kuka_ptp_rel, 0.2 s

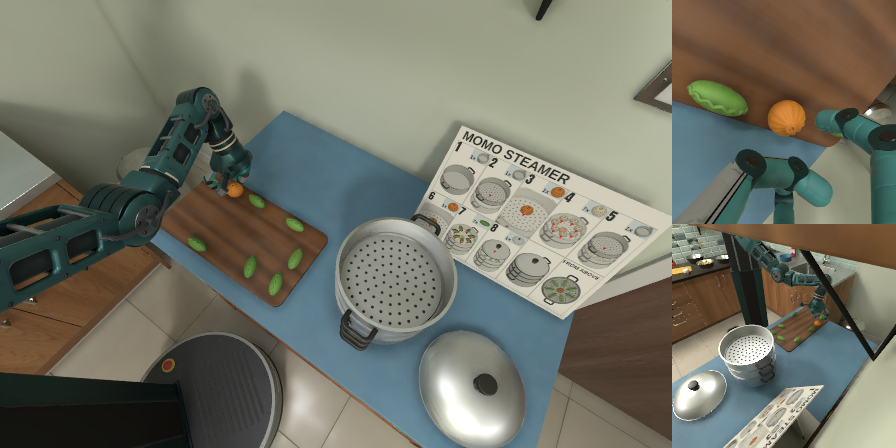R joints -50 44 54 -24 -105 -75, 421 394 74, -13 22 -97, -48 84 26, 56, tips 0 29 111, 35 20 152, -35 20 152. Torso joints 706. Base. Camera 437 -174 739, 23 44 -87, 90 -44 1

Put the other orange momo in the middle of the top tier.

SET_thumb({thumb_x 0.0, thumb_y -1.5, thumb_z -3.2})
